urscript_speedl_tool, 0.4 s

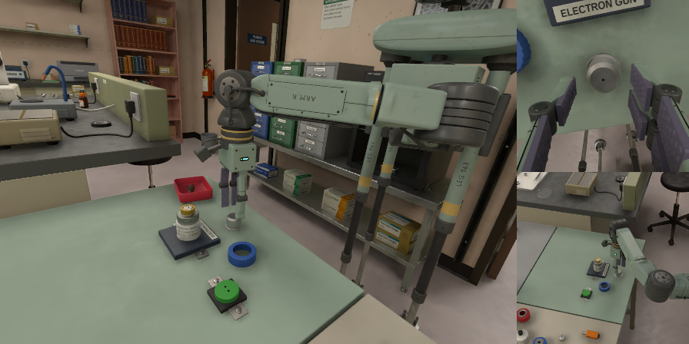R -37 276 501, 0 100 0, -45 0 90, 50. Camera 333, 2 36 93, 100 -6 0

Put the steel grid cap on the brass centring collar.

speedl(in_tool([0.001, -0.002, 0.065, 0.00, 0.00, 0.00]), a=5)
rq_move(149)
